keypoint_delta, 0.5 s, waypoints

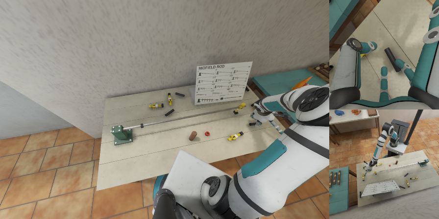R 677 669 355, 60 80 7, -79 60 -9, 60, tips 0 -38 147, 113 -36 129, 22 30 146, -22 31 147, -113 -36 129. Base. Camera 1564, 0 84 55, 100 0 0

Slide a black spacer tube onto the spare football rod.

R509542501497504499504498499t500500500i500500500m500500500r500499500l500500500 B500500500
